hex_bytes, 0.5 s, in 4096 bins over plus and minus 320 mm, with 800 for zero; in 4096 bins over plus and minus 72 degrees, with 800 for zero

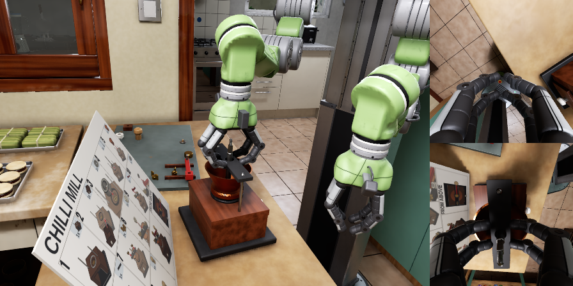R 47 317 589, 0 100 0, 93 0 36, 27, tips 18 -22 130, 18 20 130, -18 20 130, -18 -22 130. L 275 374 481, 0 100 0, -94 0 33, 4, tips 18 10 147, 18 -10 147, -18 -10 147, -18 10 147. Base. Camera 490, 2 42 91, 100 -5 0

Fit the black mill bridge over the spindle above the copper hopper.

7FB7FF843800800800E7B800800800800800800800800800800800800800800800800800800F89800800800800800800800800800800800800800800800
